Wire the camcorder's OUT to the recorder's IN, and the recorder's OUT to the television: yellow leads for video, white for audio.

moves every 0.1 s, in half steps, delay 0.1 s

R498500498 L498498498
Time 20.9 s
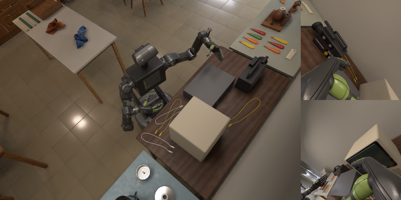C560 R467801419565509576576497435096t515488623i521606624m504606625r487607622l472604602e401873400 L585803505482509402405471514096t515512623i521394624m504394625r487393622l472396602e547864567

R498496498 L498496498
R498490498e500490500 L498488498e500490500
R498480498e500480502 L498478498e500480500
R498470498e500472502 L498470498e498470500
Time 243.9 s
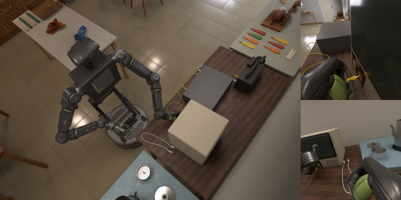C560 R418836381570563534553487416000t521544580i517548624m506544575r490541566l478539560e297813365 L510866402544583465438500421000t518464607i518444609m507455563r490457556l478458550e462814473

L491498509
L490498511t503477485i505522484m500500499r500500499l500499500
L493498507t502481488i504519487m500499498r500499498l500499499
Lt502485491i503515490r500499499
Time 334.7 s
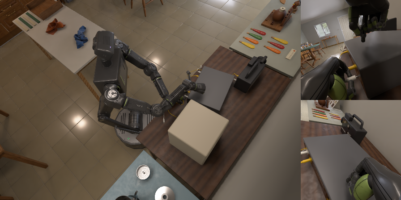C560 R552842459499597524600500503000t521544580i517547624m506544575r490541566l478539560e468798396 L528866457550586508456533416000t517464606i519444608m506455563r490456556l477458551e456813494

L525492481494494501500
L521492483496498499500
hold
hold
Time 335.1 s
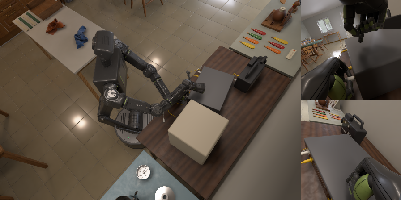C560 R551842459499597524600500503000t521544580i517547624m506544575r490541566l478539560e468798397 L530867455548587507459529414000t513463605i519444608m506455563r490456556l477459551e456811490

hold
L509492497
L504492501
L497494504e510494512
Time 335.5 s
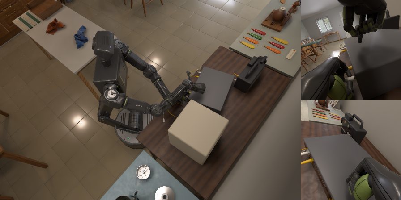C560 R552842459499597524600500503000t521544580i517547624m506544575r490541566l478539560e468798396 L530867454548587507459529414000t513463605i519444608m506455563r490456556l477459551e456811490

L497494506500500500500e511494510
Le504496503
hold
hold
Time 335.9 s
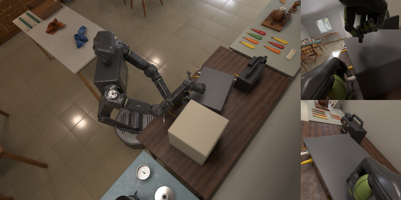C560 R552842459499597524600500503000t521544580i517547624m506544575r490541566l478539560e468798396 L530866454548588507459529414000t514464606i519444608m506455563r490456556l477459551e457810491

L497494504t505479486i505521485
L498496502t502492496i502508496
Lt500501500i500499500
L498498500498500500500t500503500i499497500
L498500502497500495500t500505500i499495500
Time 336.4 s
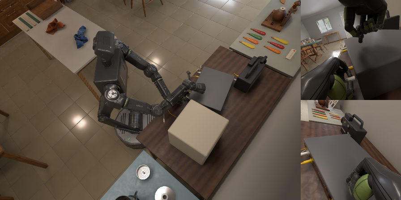C560 R552842459499597524600500503000t521544580i517547624m506544575r490541566l478539560e468798396 L530866454548587507459529414001t514465606i519442609m506455563r490456556l477458551e457810491

L496500501493500493500t502507501i499493499m500501505r500502503l501502502
L493500503490502488500t502505500m500502507r500501503l501503503
L493498505488502484500t502501500i499498499m500502507r500501505l500500504
L493500503489500482500m500500506r500501503l501500503
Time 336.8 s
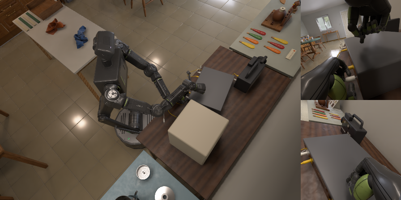C560 R552842459499597524600500503000t521544580i517547624m506544575r490541566l478539560e468798396 L530866454554584501460527412011t516472606i518435608m506456568r490458559l478461553e456813495

L493500503489500482500i500501500m500500504r501503504
L496498501494500489500t501499500m500500503r500502504l501500502
L498498502r500501503l500500502
Lm500500502r500500502
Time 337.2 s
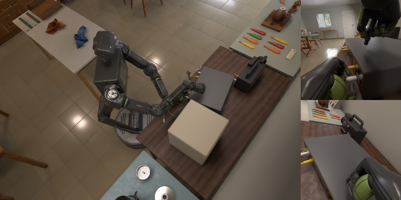C560 R552842459499597524600500503000t521544580i517547624m506544575r490541566l478539560e468798396 L529866454562578497463526411009t517470606i518436607m507457573r490460564l479460557e455815497

Lr500499502l500500502
Ll501501502
L500498502500500502500t501496499i501504499m500499499r500499500l501500501
L502498502t501490496i502510496m500500497r500500497l501500498
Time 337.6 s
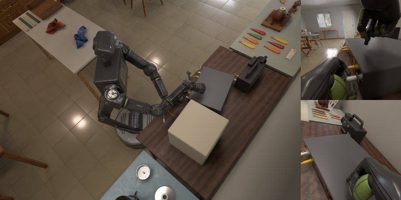C560 R552842459499597524600500503000t521544580i517547624m506544575r490541566l478539560e468798396 L529866454562578497463526411008t517470606i518436607m507457574r490460566l479461559e456815497

L502496502502500502500t502482491i503517491m500500497
L500496502t503476485i505522485m500500497r500500497l500500497
Lt503475485i503522484m500500497r500500497
Lt504475483i502523483m500500497r500500497l500500498
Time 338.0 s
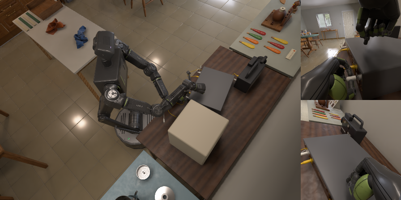C560 R552842459499597524600500503000t521544580i517547624m506544575r490541566l478539560e468798396 L530866454561579497463526411000t517464605i521441607m507457570r490460563l479461556e456814497

Lt505475482i505524481m500500497r500500497l501499498
Li506525480m500500497r500500497l501499498
Li506525479m500500497l500499498
Lm500500497r500499497l500500498
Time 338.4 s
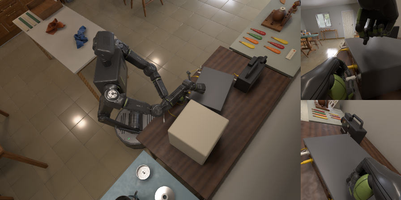C560 R552842459499597524600500503000t521544580i517547624m506544575r490541566l478539560e468798396 L529866453561579497462526411000t516462606i518441608m507457566r490460559l479460554e456814497

L498498502500500500500
Lm500499498l500499499
hold
Lm500499499r499499499l500499499
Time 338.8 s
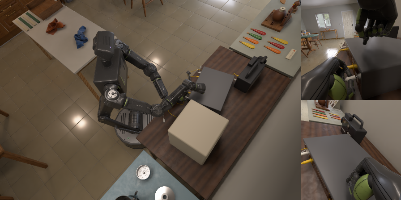C560 R552842459499597524600500503000t521544580i517547624m506544575r490541566l478539560e468798396 L529866453561579497462526411000t517462606i518441608m507455563r490458556l478458551e456815496

Lt504479485i505522482
Lt502490495i502511494r500499500
Lt500501500i500499500r501501501l500500501
Lt500503500i500497500
Lt500504501i500496500
Lt500503500
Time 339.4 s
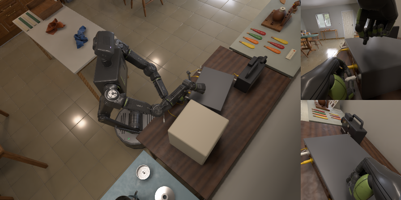C560 R552842459499597524600500503000t521544580i517547624m506544575r490541566l478539560e468798396 L530866453561579497462526411003t517465606i518438608m507455563r491459557l478458552e456814497

hold
Lt500502500m500501504r500501502l501502502
Li500501500m500501506r499501506l500501503
Lt501502501m500500506l501503504
Lm500500506l500501505
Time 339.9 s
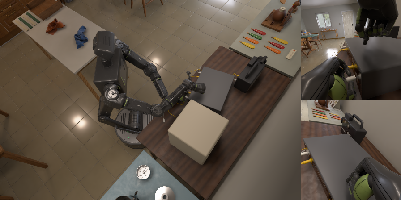C560 R552842459499597524600500503000t521544580i517547624m506544575r490541566l478539560e468798396 L530866453561579497462526411006t517467606i518437608m507456568r490460561l478460554e456814496

L499500504500498502500m500500505r500500502
L499504506501496504500t500497500i500504500m500500504r500500503l500500503
L497504504t500495500i500505500
L498500502i500506500
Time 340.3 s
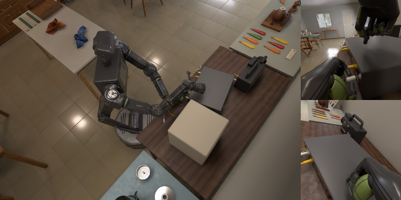C560 R552842459499597524600500503000t521544580i517547624m506544575r490541566l478539560e468798396 L530867454559580498463525411004t517467607i518440608m507456573r490460565l478461559e455814495

Lt500499500i500501500
Lt501494495i502509494m499500500r500499499l501499499
Lt502483488i504518486m500500497r500500497l501499498
Lt504474481i506525479l501500497
Li506524481m500500497r500500497l500500497
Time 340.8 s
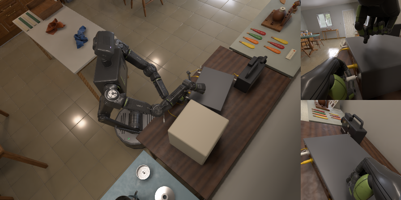C560 R552842459499597524600500503000t521544580i517547624m506544575r490541566l478539560e468798396 L530868454559581499463525411000t518464605i519443607m506456571r490460564l479460558e455814495

Lt504476484i505522485m500500497r500500497
Lt503480487i504519488m500500497r500500497l501499498
Lt502485491i503516491m500500497r500500497l501499498
Lt502489494i503512494m500500497l500499498
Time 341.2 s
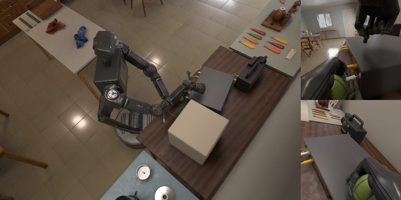C560 R552842459499597524600500503000t521544580i517547624m506544575r490541566l478539560e468798396 L530868454559581499463525411000t518463605i519443607m507456567r490460560l479460555e455814495

Lm500500497r500499497l500500498
L498498502m500500497l500500498e510488499
Le516480498
L502496498498498500500t501488493m500499498r500499499l500499498
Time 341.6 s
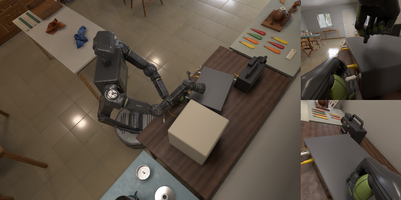C560 R552842459499597524600500503000t521544580i517547624m506544575r490541566l478539560e468798396 L530867454559580498463526411000t518464606i518443607m507456564r490459557l479460552e457812495

L507494495498496502500
L514494490496494501500t502486492i503514492m500499500r500499499l500499499
L518492485494492501500t503484491i503516490r499499499
L518492485496494501500t505482490i504519488r499499499
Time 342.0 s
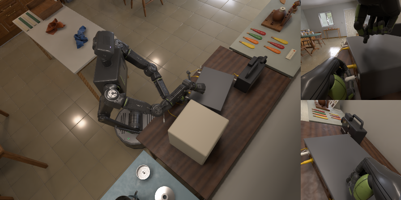C560 R551842459499597524600500503000t521544580i517547624m506544575r490541566l478539560e468798396 L531867453559581499467523408000t515463604i518443607m507455562r490458556l478459551e457810491

Lt507480488i505521485
Lt508478486i505523483r500499500
Lt508475483i506525480
Li506524481
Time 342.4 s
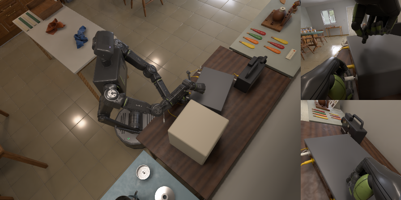C560 R552842459499597524600500503000t521544580i517547624m506544575r490541566l478539560e468798396 L532867452558581499469522408000t513463604i519443607m507455563r490457556l478458551e456809488

hold
L500494498
L498494502
L497494504
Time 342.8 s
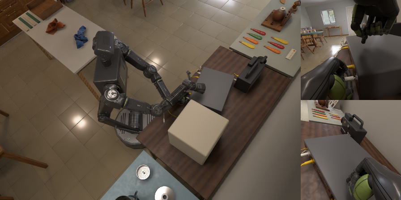C560 R552842459499597524600500503000t521544580i517547624m506544575r490541566l478539560e468798396 L532867452558581499468522408000t513463604i519443607m507455563r490457556l478458551e457809489

hold
hold
Lt506481488i504518488
L498496502t502494497i501506497
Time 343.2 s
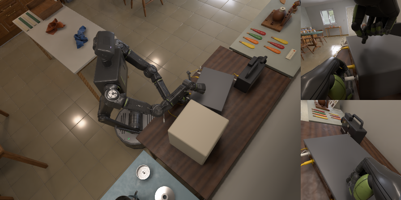C560 R552842459499597524600500503000t521544580i517547624m506544575r490541566l478539560e468798396 L532867452558581499468522408000t513463605i519443607m507455563r490457556l478458551e457810489

Lt500501500i500499500
Lt500503500i500497500
Lt500504501i500497499
hold
Lt500502500
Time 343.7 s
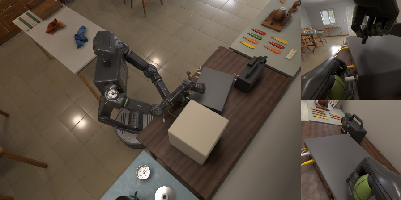C560 R552842459499597524600500503000t521544580i517547624m506544575r490541566l478539560e468798396 L532867452558581499468522408004t513467605i519440607m507455563r490457556l478458551e457810489

Lt502501500i499498501m500501504r500501502l500501503
R498494502 Lt503501500m500501506r500502506
R498488502 Lt504501501m500500506r500501505l501502506
R498482502 L498496502i500499500m500500506
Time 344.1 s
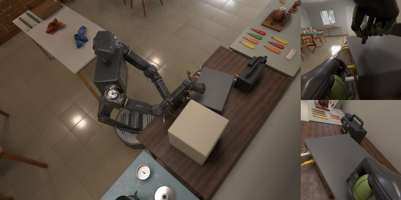C560 R552842459499597524600500503000t521544580i517547624m506544575r490541566l478539560e468798396 L532867452558581499468522408007t515468606i518438607m507456567r490459560l478459554e457810489

R498480502 L494484501502500500500m500501505r500500502l500500503
R498480502 L488472502506500503500t501500500r500500502l500500502
R498478502 L483464506508504503500r500500502l500500502
R498478502 L478460509508510501500m500500501r500500502
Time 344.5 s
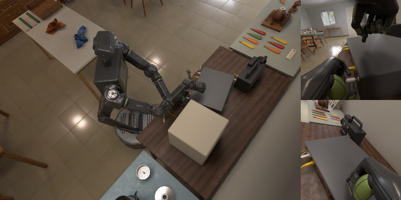C560 R552838459499597524600500503000t521544580i517547624m506544575r490541566l478539560e469797396 L530863452557582501468524408007t517469606i518437607m507457573r490459563l478460558e458809492

R497480504 L476460515506520499500
R497480504 L473462518505524497500r500501501l501500501
R497480504 L475470517503522496500r500501501
R498480502 L482480511500516498500
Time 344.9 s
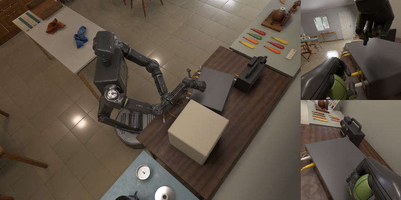C560 R552834459499597524600500503000t521544580i517547624m506544575r490541566l478539560e470795395 L525855455558581497455528415007t517469606i518437607m507457574r490459565l479461559e462810507

L491488505r500500501
hold
L498498500
hold
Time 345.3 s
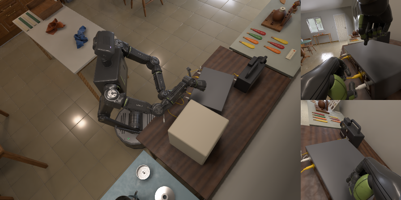C560 R552832459499597524600500503000t521544580i517547624m506544575r490541566l478539560e470795395 L524853455558581494451529418007t517469606i518437607m507457574r490459566l479461560e462810509

hold
Rt500500510i499511503
Rt498491530i497531505
Rt496467542i497548501
Rt495449532i499546497
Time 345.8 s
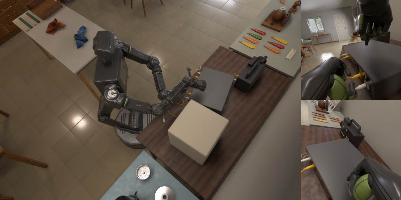C560 R552832459499597524600500503000t520541601i515567629m506544575r490541566l478539560e470795395 L524853455558581494451529418007t517469606i518437607m507457574r490459566l479461560e462810509

Rt496455513i500530495l501500500
Rt498474499i501513497
Rt499490498
hold
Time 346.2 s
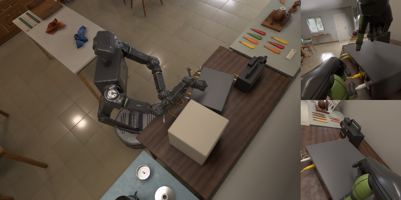C560 R552832459499597524600500503069t515491624i515605624m506544575r490541566l479539560e470795395 L524853455558581494451529418007t517469606i518437607m507457574r490459566l479461560e462810509

Rt500510501i500494502 L495496505500502500500
R498496500i500484500 L487492522500508500500
Rt500512500 L475486545502514500500
Rt500509496i500490495 L462482567502520502500e503492602
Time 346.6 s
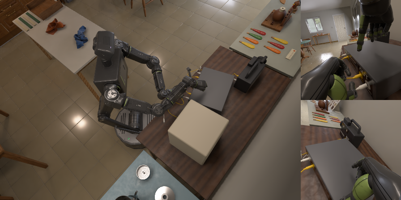C560 R552832459499597524600500503055t515499625i515593626m506544575r490541566l479539560e470795395 L522852458558581492448529420007t517469606i518437607m507457574r490459566l479461560e462811517

Rt500511489i501488483 L457478583501526504500e500482621
Rt501512483i501489484 L469474597505526507500e492468632
R492496501500502500500t501510486i501490489 L486472605507522509500e485456629
R474498496504508503500t501512492i501490497 L515468605508516513500e485444613
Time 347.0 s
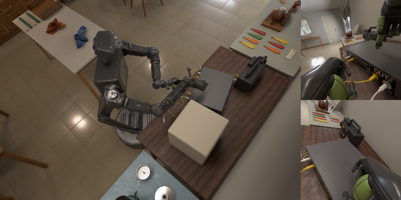C560 R552832459499597524600500503032t517513611i516577609m506544575r490541566l479539560e470795395 L515847477552584484433529432007t517469606i518437607m507457574r490459566l479461560e461804545

R453500491507516505500t500511498i501488500 L538468601510510516500e486442591
R433496486511526508500t501511499i501495500 L553462591513506518500e492440568
R418496484515532508500t500505500 L563456582515502518500e500442542
R406496482517536509500t500503498i501493497m500500498r500500499l500500498 L572444561521498521500e519442509
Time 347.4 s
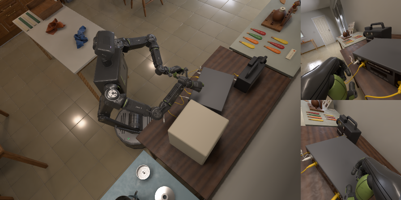C560 R540832458500595531599504487014t517527607i517567608m506543575r490541566l479539560e465801386 L524840499540591488425525439007t517469606i518437607m507457574r490459566l479461560e459791561

R396498480519540509500t500497500i500497500m500500499r500499500l500500499 L577436540524496526500e538444475
R391498482521542507500t501501500 L572434517523496524500e545448456
R395498482519540507500t501507498i501494498r500500499 L560440503521496519500e545456444
R409496484517536507500t502517493i503485492m500500497r500500497l501501498 L543452498518496515500e536464449
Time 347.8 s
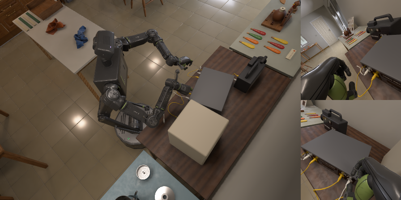C560 R518831454507590544591513460011t518527606i518564608m506543573r490540566l479539559e455810378 L539828507523597504422521441007t517469606i518437607m507457574r490459566l479461560e467780554

R425496487514530504500t500500501i500502501m500500501r500500501l500500501 L526468500513496510500
R442498493510522501500t499494503l500500501 L512484502505498505500
R460498496508516501500i498510504r500500502
R478498499
